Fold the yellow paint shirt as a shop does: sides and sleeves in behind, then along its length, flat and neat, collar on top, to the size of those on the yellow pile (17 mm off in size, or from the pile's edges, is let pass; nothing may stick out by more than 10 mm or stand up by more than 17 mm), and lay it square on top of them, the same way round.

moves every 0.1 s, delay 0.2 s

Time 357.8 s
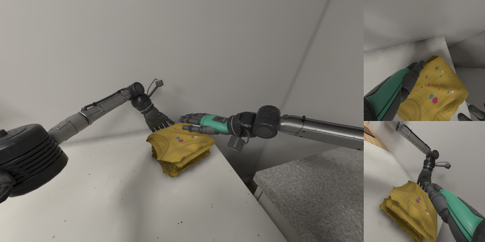C532 R516580341474594523430465562029t555604574i527643597m504653602r482645597l460623585e614537265 L491586364570550448506424435030t556396574i527356597m504346602r483355598l460377585e431546292 E498522

hold
hold
R502499499 L497497503
R504499499499501500500 L495494507
R505498500 L495491507
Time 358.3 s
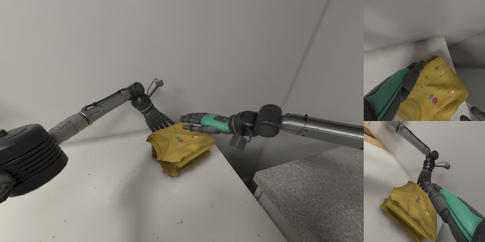C532 R516580341474594523430465562029t555604574i527643597m504653602r482645597l460623585e614537265 L491587364570550448506424435030t556396574i527356597m504346602r483355598l460377585e431546292 E498522

R506498500499501500500 L497490504500500502500
R506497499498501499500 L497488502500499503500
R506497499 L499485501501498504500
R507496499498501500500 L499485501501498504500
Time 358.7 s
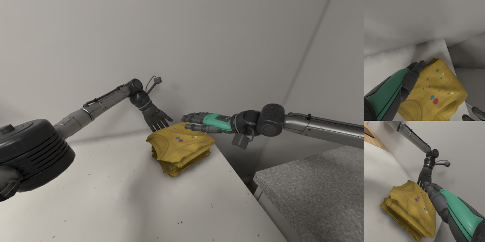C532 R519579341475594522431466564029t555604574i527643597m504653602r482645597l460623585e615537264 L489583367569551448507424435030t556396574i527356597m504346602r483355598l460377585e435543292 E498522

R508496499498501500500 L499484501501499505500
R509496499498501500500 L500485500501499505500e501486500
R509497499498501500500 L500487500501498506500
R509496499498502500500 L498489501502497508500
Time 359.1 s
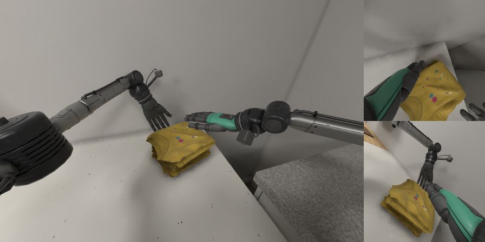C532 R521578341475595519431469566029t555604574i527643597m504653602r482645597l460623585e616536262 L488577367567555451513426434030t556396574i527356597m504346602r483355598l460377585e435538292 E498522

R509496499498502500500 L498490501502496509500
R509496499498501500500 L497491501503496510500
R509497499498501500500 L496491500503496510500
R509497499498502500500 L495492500503496510500
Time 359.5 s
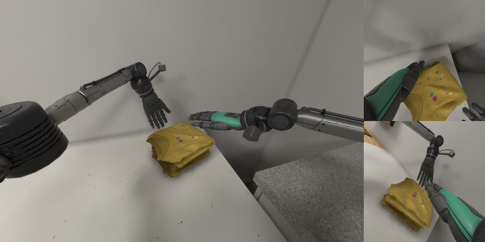C532 R526577340476595517433471568029t555604574i527643597m504653602r482645597l460623585e617536260 L487573368562565456526431433030t556396574i527356597m504346602r483355598l460377585e434534292 E498522

R509497499498502500500 L494492501503496509500
R508496499497501500500 L494494501503497509500
R508496500 L494494501503497508500
R507497500498501499500 L494496500503497508500
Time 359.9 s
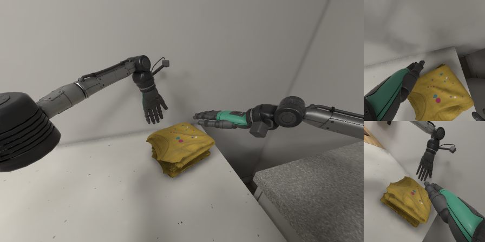C532 R529575340476596515434473570029t555604574i527643597m504653602r482645597l460623585e618536258 L485570369555575463539438432030t556396574i527356597m504346602r483355598l460377585e433531292 E498522

R507498499 L494497500502497508500
R506497499498501500500 L494497500502497507500
R506497499 L495497500502498506500
R506498500499501500500 L495498500502498505500
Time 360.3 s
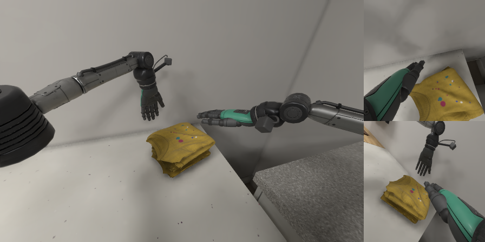C532 R532574340477596513435475572029t555604574i527643597m504653602r482645597l460623585e619536257 L482569369548581467547444432030t556396574i527356597m504346602r483355598l460377585e433528291 E498522

R504498500499501500500 L496499500501498505500
hold
R501499499
L500500500
